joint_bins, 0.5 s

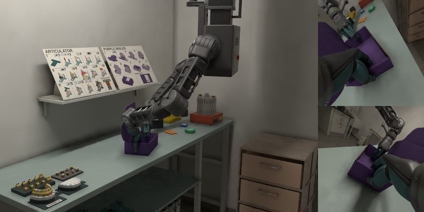R joints 58 25 -110 70 -36 28 81, 439 -11 45, -2 21 -98, -7 97 22, 3, tips 18 42 121, 25 59 125, 9 60 125, -10 43 55. L joints 16 38 -44 86 -113 59 115, 422 200 34, 0 14 -99, -8 99 14, 20, tips 15 -30 124, 24 -65 125, 6 -66 124, -10 -43 59. Torso joints 589. Base. Camera -300 1972 671, 31 -93 -20, -95 -32 0

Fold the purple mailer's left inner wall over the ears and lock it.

128 128 128 128 128 128 128 0 128 128 128 128 128 128 128 128 128 128 128 128 123 130 135 125 148 124 110 10 129 124 125 127 130 127 128 129 128 128 127 127 128 128 128 128
